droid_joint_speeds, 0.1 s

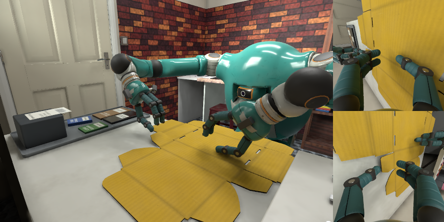R joints 107 58 -58 70 119 -76 -59, 634 -88 48, -3 66 -75, -3 75 66, 35, tips 0 -26 146, 12 26 146, -12 26 146. L joints 96 70 -55 93 121 -61 -52, 575 95 34, 3 -74 -67, -2 67 -74, 34, tips 0 25 145, 12 -26 146, -12 -26 146. Torso joints 299. Base. Camera 967 331 252, -65 -70 -30, -73 68 -2

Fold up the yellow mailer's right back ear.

[-0.02, -0.01, 0.00, -0.01, -0.01, 0.01, -0.01, 0.72, 0.000, 0.000, 0.000, 0.000, 0.000, 0.000, 0.000, 0.000, 0.000, 0.00, 0.00, 0.00, 0.00, 0.00, 0.00, 0.00, 0.59, 0.000, 0.000, 0.000, 0.000, 0.000, 0.000, 0.000, 0.000, 0.000, 0.000, 0.000, 0.000, 0.00]
